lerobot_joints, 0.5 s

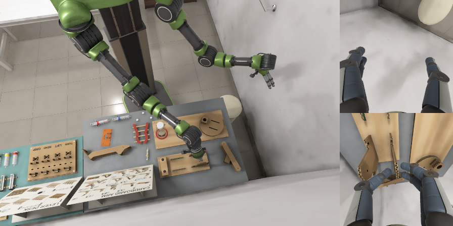R joints -23 53 45 -12 -64 -135, 756 84 968, -4 26 -96, -96 25 11, 20, tips 0 -19 145, 12 17 146, -12 17 146. L joints 41 37 78 -30 -116 -47, 532 687 992, 33 34 -88, -94 6 -33, 126, tips 0 75 145, 12 -74 147, -12 -74 147. Torso joints 637. Base. Camera 874 -146 2096, -34 15 -93, 44 90 -1
{"right_j1.pos": -23.1, "right_j2.pos": 53.0, "right_j3.pos": 44.9, "right_j4.pos": -12.4, "right_j5.pos": -63.7, "right_j6.pos": -134.6, "right_grip.pos": 15, "right_thumb_x.pos": 0.0, "right_thumb_y.pos": -19.2, "right_thumb_z.pos": 145.4, "right_index_x.pos": 11.5, "right_index_y.pos": 17.4, "right_index_z.pos": 146.1, "right_middle_x.pos": -11.5, "right_middle_y.pos": 17.4, "right_middle_z.pos": 146.1, "left_j1.pos": 41.0, "left_j2.pos": 37.2, "left_j3.pos": 77.9, "left_j4.pos": -30.4, "left_j5.pos": -115.6, "left_j6.pos": -47.2, "left_grip.pos": 100, "left_thumb_x.pos": 0.0, "left_thumb_y.pos": 75.2, "left_thumb_z.pos": 145.4, "left_index_x.pos": 11.5, "left_index_y.pos": -74.1, "left_index_z.pos": 146.5, "left_middle_x.pos": -11.5, "left_middle_y.pos": -74.1, "left_middle_z.pos": 146.5, "t1.pos": 637.1, "forward.pos": 0.0, "left.pos": 0.0, "turn_left.pos": 0.0}

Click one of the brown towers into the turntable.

{"right_j1.pos": -23.1, "right_j2.pos": 53.1, "right_j3.pos": 44.5, "right_j4.pos": -12.4, "right_j5.pos": -63.3, "right_j6.pos": -134.5, "right_grip.pos": 8, "right_thumb_x.pos": 0.0, "right_thumb_y.pos": -14.2, "right_thumb_z.pos": 145.4, "right_index_x.pos": 11.5, "right_index_y.pos": 13.4, "right_index_z.pos": 146.1, "right_middle_x.pos": -11.5, "right_middle_y.pos": 13.4, "right_middle_z.pos": 146.1, "left_j1.pos": 41.0, "left_j2.pos": 37.2, "left_j3.pos": 77.9, "left_j4.pos": -30.4, "left_j5.pos": -115.6, "left_j6.pos": -47.2, "left_grip.pos": 100, "left_thumb_x.pos": 0.0, "left_thumb_y.pos": 75.2, "left_thumb_z.pos": 145.4, "left_index_x.pos": 11.5, "left_index_y.pos": -74.1, "left_index_z.pos": 146.5, "left_middle_x.pos": -11.5, "left_middle_y.pos": -74.1, "left_middle_z.pos": 146.5, "t1.pos": 637.1, "forward.pos": 0.0, "left.pos": 0.0, "turn_left.pos": 0.0}
